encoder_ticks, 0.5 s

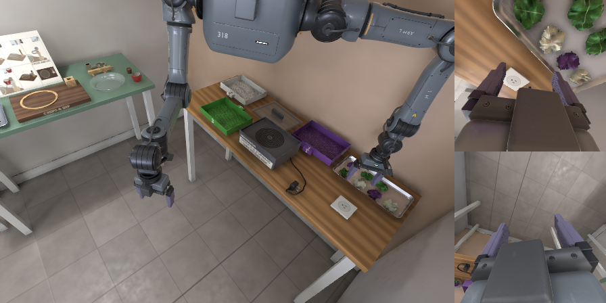R joints 16 -3 -11 83 -1 -100 13, 516 -147 159, 0 0 -100, 0 -100 0, 94. L joints -15 96 -72 98 3 0 -86, 101 593 89, 11 -4 -99, -3 100 -5, 94. Torso joints 742. Base. Camera 882 163 876, -67 -15 -73, -29 95 7
2229,2010,1924,2998,2035,913,2190,94,1882,3141,1233,3164,2079,2048,1067,94,742,0,0,2048

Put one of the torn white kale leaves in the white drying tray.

2229,2010,1924,2998,2035,913,2191,94,1854,3187,1205,3168,2064,2063,1059,94,742,0,0,2048
